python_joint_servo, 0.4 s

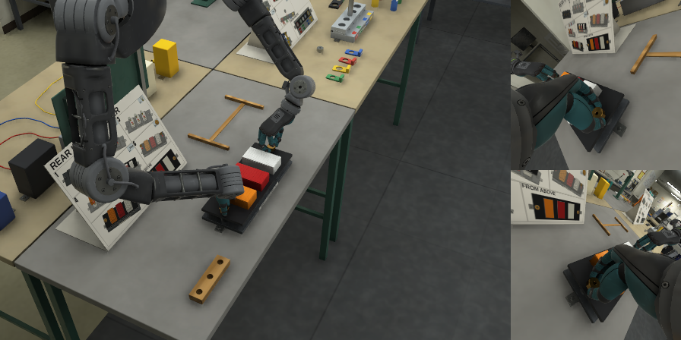R joints 2 30 -51 87 -118 53 99, 251 -79 66, -1 0 -100, -26 97 0, 19, tips 15 29 124, 24 63 125, 6 63 124, -10 43 56. L joints 30 38 -74 67 94 -65 -122, 332 219 64, 1 -2 -100, 70 71 -1, 20, tips 17 -28 124, 23 -63 125, 6 -62 125, -10 -43 56. Torso joints 651. Base. Camera 587 -1222 1280, -15 73 -67, 98 20 0
right.servo_j([0.032, 0.516, -0.893, 1.517, -2.055, 0.926, 1.733])
right.gripper.move(0.019)
right.move_thumb(0.015, 0.029, 0.124)
right.move_index(0.024, 0.063, 0.125)
right.move_middle(0.006, 0.063, 0.124)
right.move_ring(-0.010, 0.043, 0.056)
left.servo_j([0.518, 0.655, -1.291, 1.164, 1.637, -1.133, -2.130])
left.gripper.move(0.020)
left.move_thumb(0.017, -0.028, 0.124)
left.move_index(0.023, -0.063, 0.125)
left.move_middle(0.006, -0.062, 0.125)
left.move_ring(-0.010, -0.043, 0.056)
torso.move(0.651)
base.move(0.000, 0.000, 0.000)

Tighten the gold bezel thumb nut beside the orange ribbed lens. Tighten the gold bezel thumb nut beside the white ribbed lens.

right.servo_j([-0.281, 0.456, -0.652, 1.659, -2.461, 0.628, 2.338])
right.gripper.move(0.004)
right.move_thumb(0.018, 0.049, 0.118)
right.move_index(0.022, 0.052, 0.122)
right.move_middle(0.005, 0.056, 0.122)
right.move_ring(-0.010, 0.042, 0.056)
left.servo_j([0.646, 0.526, -1.455, 1.077, 1.484, -1.361, -2.449])
left.gripper.move(0.005)
left.move_thumb(0.017, -0.049, 0.118)
left.move_index(0.022, -0.055, 0.123)
left.move_middle(0.006, -0.054, 0.122)
torso.move(0.650)
